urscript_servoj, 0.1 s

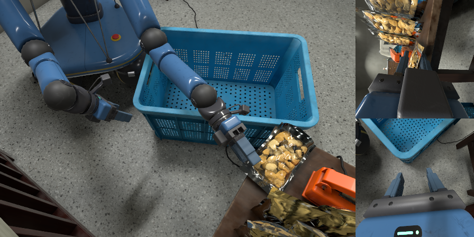R joints -27 50 65 34 -108 88, 576 169 374, -19 49 -85, 77 61 18, 60. L joints 22 43 60 -3 -22 -87, 834 518 430, 91 38 -16, -14 -6 -99, 32. Torso joints 10. Camera 1017 312 1042, -50 5 -87, 17 98 -4
servoj([-0.4713, 0.8673, 1.1260, 0.5851, -1.8767, 1.5340]) # right
rq_move(92) # right
servoj([0.3768, 0.7472, 1.0416, -0.0459, -0.3754, -1.5234]) # left
rq_move(168) # left
set_torso([0.010])

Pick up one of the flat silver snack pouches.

servoj([0.3763, 0.7809, 0.9807, -0.0512, -0.3492, -1.5178]) # left
